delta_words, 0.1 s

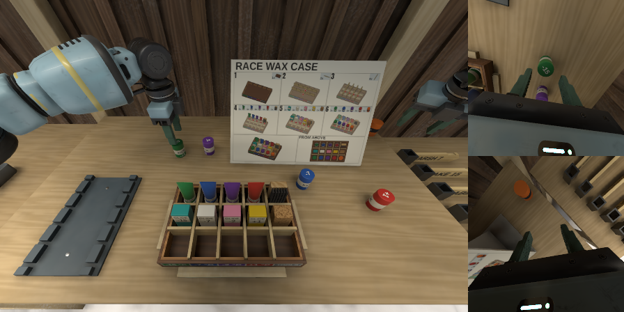R 503 281 379, 19 93 31, 85 0 -52, 57. L -180 330 401, 0 100 0, 0 0 100, 54. Base. Head 0 47. Camera 423, 0 73 68, 100 0 0

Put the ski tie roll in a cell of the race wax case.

R right 9 down 13 away 57 tipaway 1 ccw 1 L right 0 tipaway 0 B500500500
